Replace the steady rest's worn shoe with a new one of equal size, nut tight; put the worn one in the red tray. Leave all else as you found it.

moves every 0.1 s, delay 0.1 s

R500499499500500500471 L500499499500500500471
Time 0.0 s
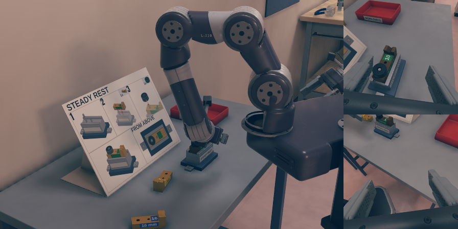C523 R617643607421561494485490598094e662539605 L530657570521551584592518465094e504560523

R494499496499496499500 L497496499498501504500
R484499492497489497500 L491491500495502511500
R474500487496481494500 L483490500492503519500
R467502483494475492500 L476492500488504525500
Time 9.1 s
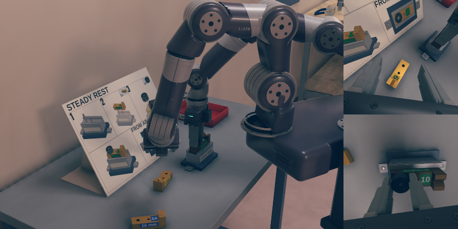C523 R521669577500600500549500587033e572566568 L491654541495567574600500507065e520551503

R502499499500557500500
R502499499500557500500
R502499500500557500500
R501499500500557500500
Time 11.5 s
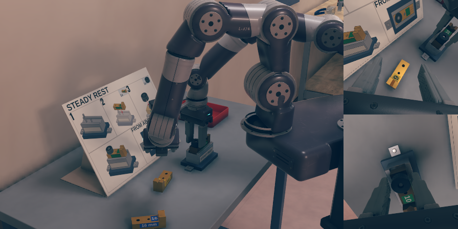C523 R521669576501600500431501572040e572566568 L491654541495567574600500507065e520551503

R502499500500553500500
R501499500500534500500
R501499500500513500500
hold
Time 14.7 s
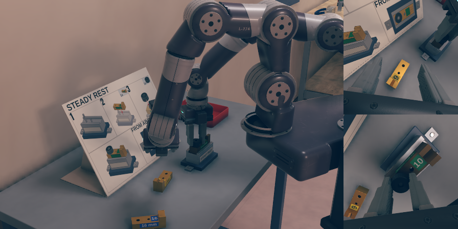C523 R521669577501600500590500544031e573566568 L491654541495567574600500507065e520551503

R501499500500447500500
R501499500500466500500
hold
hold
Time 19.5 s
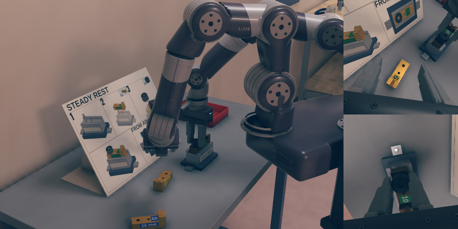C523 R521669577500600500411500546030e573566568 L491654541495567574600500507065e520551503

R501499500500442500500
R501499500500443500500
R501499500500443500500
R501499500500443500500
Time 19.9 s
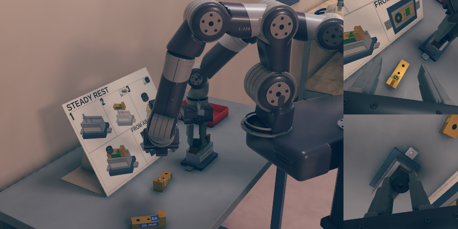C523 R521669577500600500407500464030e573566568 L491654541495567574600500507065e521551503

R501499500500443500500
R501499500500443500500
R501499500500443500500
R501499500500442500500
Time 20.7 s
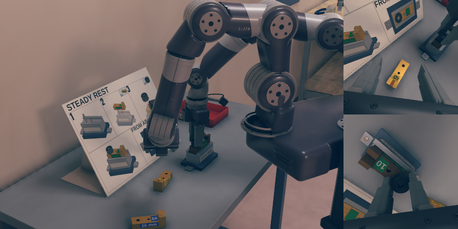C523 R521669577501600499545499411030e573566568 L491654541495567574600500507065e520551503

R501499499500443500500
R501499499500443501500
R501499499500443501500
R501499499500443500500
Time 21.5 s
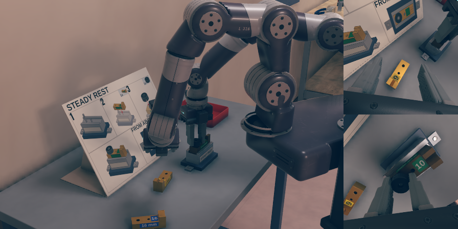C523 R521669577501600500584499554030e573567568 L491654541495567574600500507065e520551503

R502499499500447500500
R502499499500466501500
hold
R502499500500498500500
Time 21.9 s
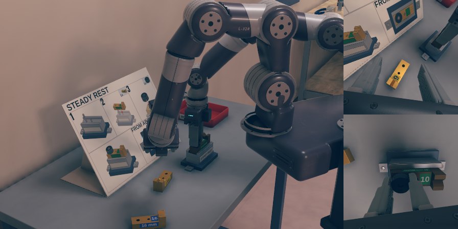C523 R521669577501600500538500593030e573566568 L491654541495567574600500507065e520551503

hold
hold
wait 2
R502499499500523500510
R502499499500547500500
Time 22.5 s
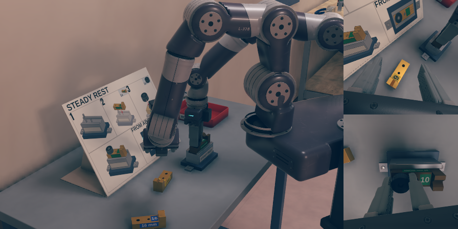C523 R521669577501600500537500593030e573566568 L491654541495567574600500507065e520551503

R502499499500557500500
R501499500500557500500
R501499500500557500500
R501499500500558500500
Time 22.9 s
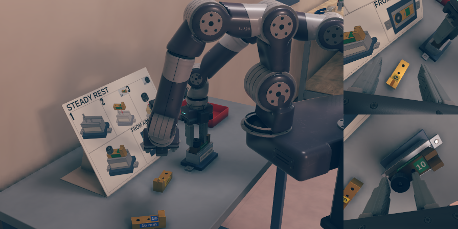C523 R521669577501600500590499544040e573567568 L491654541495567574600500507065e520551503

R501499500500558500500
R501499500500557500500
R501499500500556500500
R501499499500556500500
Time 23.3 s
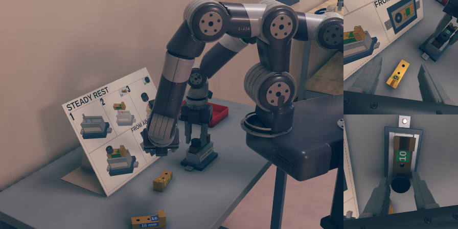C523 R521669577501600500592499461040e573567568 L491654541495567574600500507065e520551503

R501499499500557500500
R501499500500557500500
R501499500500557500500
R502499500500557500500
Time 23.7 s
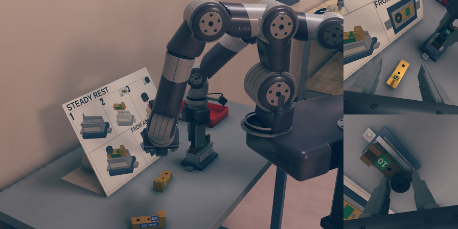C523 R521669577501600500534500406040e573567568 L491654541495567574600500507065e520551503

R502499500500557500500
R501499500500557500500
R501499499500558500500
R501499499500558500500
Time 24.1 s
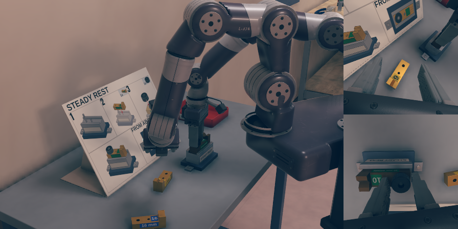C523 R521669577501600500453500412040e573567568 L491654541495567574600500507065e520551503

R501499500500557500500
R501499500500557501500
R501499500500557501500
R502499500500557500500
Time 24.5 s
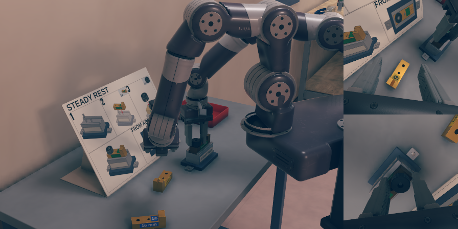C523 R521669577501600500403501476040e573567568 L491654541495567574600500507065e520551503

R502500500500556500500
R501499500500557500500
R501499499500557500500
R501499499500557500500
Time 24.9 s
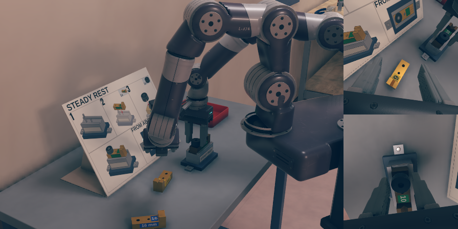C523 R521669577501600500417501556040e573567568 L491654541495567574600500507065e520551503

R501499500500557500500
R501499500500554500500
R502499500500534500500
R502499500501513501500
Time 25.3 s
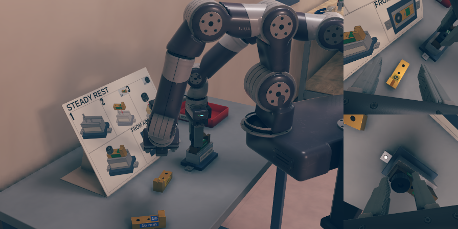C523 R521669577501600499484501599040e573567568 L491654541495567574600500507065e520551503

hold
hold
R501499499500476500460
R501499499500453500500
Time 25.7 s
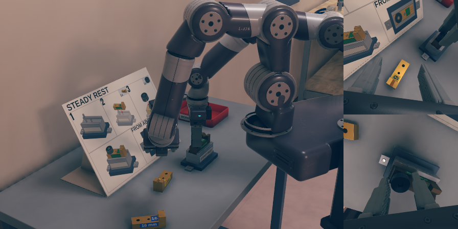C523 R521669577500600500495500600040e573566568 L491654541495567574600500507065e520551503

R501499500500444500500
R501499500500443500500
R501499500500443500500
R501500499500442500500
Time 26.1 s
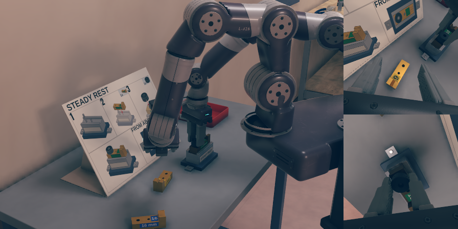C523 R521669577500600500429500571031e573567568 L491654541495567574600500507065e520551503

R501500499500443500500
R501499499500443500500
R501499499500443500500
R501499499500442500500
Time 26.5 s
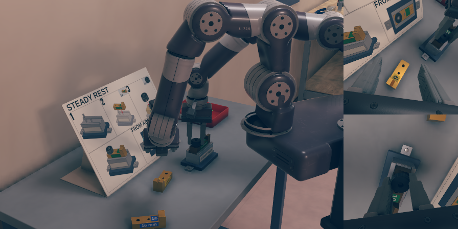C523 R521669577501600500400500495031e573567568 L491654541495567574600500507065e520551503

R501499499500443500500
R501499499500443500500
R502499500500443500500
R502499500500442500500
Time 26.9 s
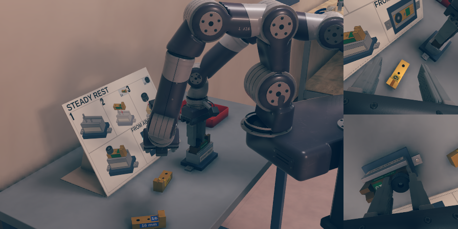C523 R521668577501600500437500423031e573567568 L491654541495567574600500507065e520551503

R502499500500443500500
R502499500500443501500
R502499500500443501500
R502500500500442500500
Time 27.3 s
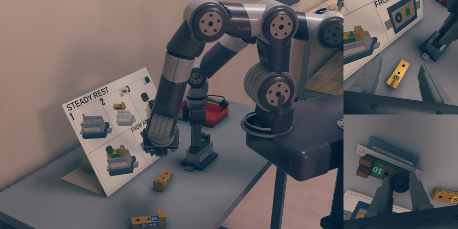C523 R521668577501600500515499401031e573567568 L491654541495567574600500507065e520551503

R502500500501442500500
R501499500501443500500
R501499500501443500500
R501499500500442500500
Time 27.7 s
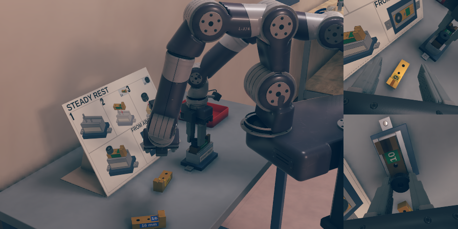C523 R521668577501600499584499445031e573567568 L491654541495567574600500507065e520551503

R501499500500443500500
R501499500500443501500
R501499500500443501500
R501499500500443500500
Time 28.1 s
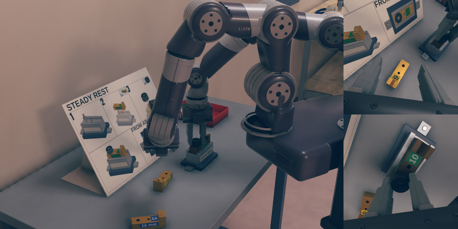C523 R521668577501600500597499526031e573567568 L491654541495567574600500507065e520551503

R501499500500443501500
R501499500500447501500
R501499500500466500500
R501499500500487500500
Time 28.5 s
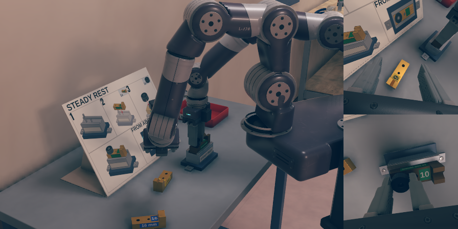C523 R521668577501600500548500588031e573567568 L491654541495567574600500507065e520551503

hold
hold
R501500500500521501510
R501500500500543501509
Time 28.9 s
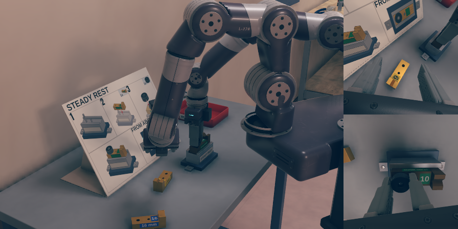C523 R521668577501600500537500593031e573567568 L491654541495567574600500507065e520551503

R501499500500552500500
R501499500500553500500
R502499499500553500500
R502499499500553500500
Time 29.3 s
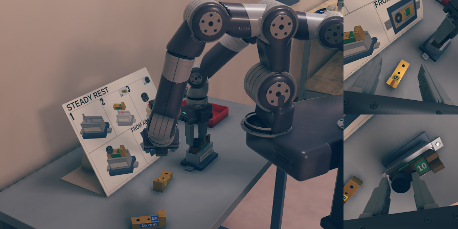C523 R521668577500600500588500548040e574567568 L491654541495567574600500507065e520551503

R501499500500552500500
R501499500500553500500
R501499500500553500500
R502499500500552500500
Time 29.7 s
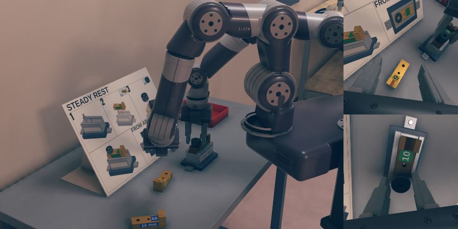C523 R521668577501600500596500473040e574567568 L491654541495567574600500507065e520551503

R502500500500552500500
R501499499500553500500
R501499499500553500500
R501499500500553500500
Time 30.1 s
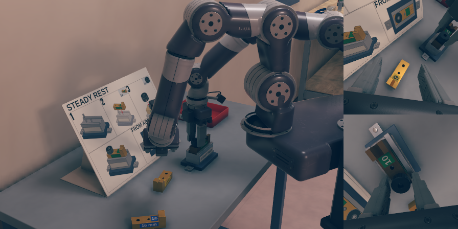C523 R521668577501600500551500414040e574567568 L491654541495567574600500507065e520551503

R501499500500552500500
R501499500500553501500
R501499500500553501500
R502499500499552500500
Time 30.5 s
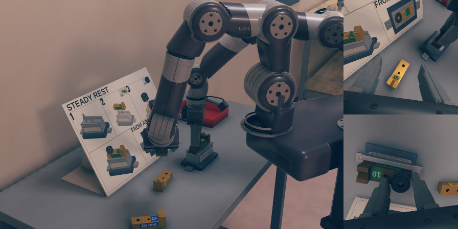C523 R521668577501600500476501403040e574567568 L491654541495567574600500507065e520551503

R502499500499552500500
R501499500500553500500
R501499499500553500500
R501499499500553500500
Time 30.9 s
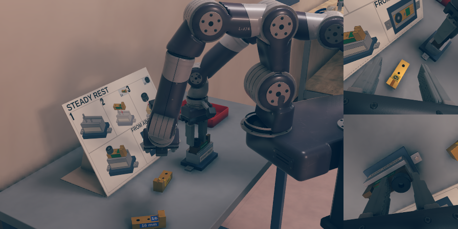C523 R521668577501600500415501447040e574567568 L491654541495567574600500507065e520551503

R501499500500553500500
R501499500500549501500
R501499500500531501500
R502499499500512500500
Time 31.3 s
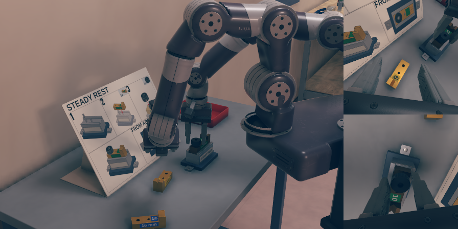C523 R521668577501600500402501519040e574567568 L491654541495567574600500507065e520551503

hold
hold
R501499500500478500460
R501499500500457500500
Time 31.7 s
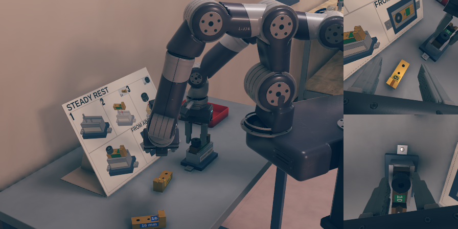C523 R521668576501600500405501530040e574567568 L491654541495567574600500507065e520551503

R501499500500447500500
R501499500500447500500
R501499500500447500500
R501498500500447501500
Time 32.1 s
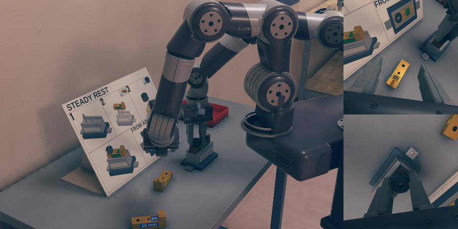C523 R521668577501600500407501462031e574567568 L491654541495567574600500507065e520551503

R501498500500447501500
R501498500500448500500
R501498500500447500500
R501498500500447501500
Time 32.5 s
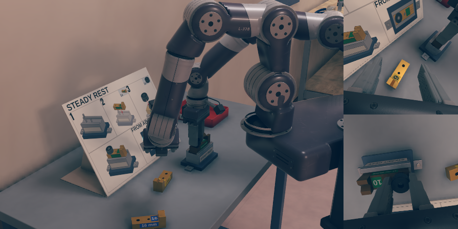C523 R521668577501600500460500408031e574567568 L491654541495567574600500507065e520551503

R501498500500448500500
R501498500500447500500
R501497500500447500500
R501497500500447500500
